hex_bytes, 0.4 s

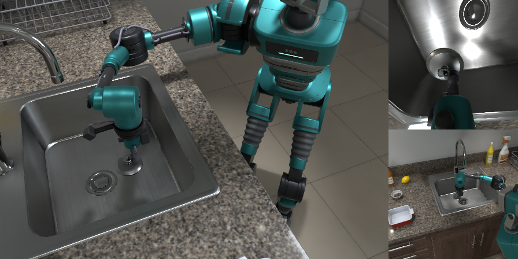R -163 694 578, -1 100 -3, -40 2 92, 0. Camera 1585, -2 72 70, 100 2 0

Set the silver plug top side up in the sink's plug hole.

A03B01A987E27F1A0CFFF
